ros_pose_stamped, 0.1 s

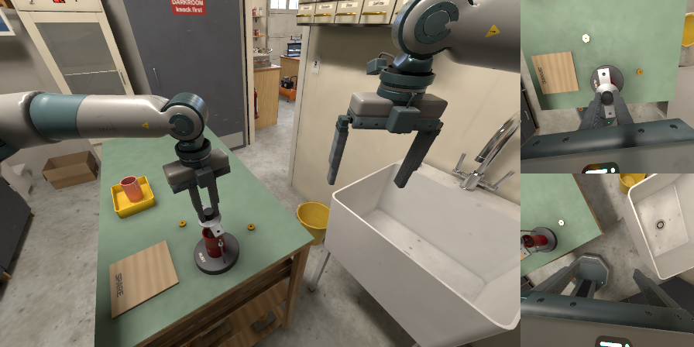R 488 -188 1180, 0 0 -100, 0 -100 0, 128. L 491 165 1044, 0 0 -100, 63 -78 0, 27. Base. Camera 143 6 1441, 80 6 -60, 7 -100 0
right_pose: {position: {x: 0.4879, y: -0.1880, z: 1.1803}, orientation: {x: -1.000, y: 0.000, z: 0.001, w: 0.000}}
right_gripper: {position: 0.1280}
left_pose: {position: {x: 0.4912, y: 0.1646, z: 1.0437}, orientation: {x: 0.943, y: 0.334, z: 0.001, w: 0.002}}
left_gripper: {position: 0.0266}
base: {forward: 0.0000, left: 0.0000, turn_left: 0.000}

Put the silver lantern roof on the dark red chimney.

right_pose: {position: {x: 0.4877, y: -0.1881, z: 1.1805}, orientation: {x: -1.000, y: 0.000, z: 0.001, w: 0.000}}
left_pose: {position: {x: 0.4903, y: 0.1644, z: 1.0349}, orientation: {x: 0.943, y: 0.334, z: 0.001, w: 0.002}}
left_gripper: {position: 0.0187}
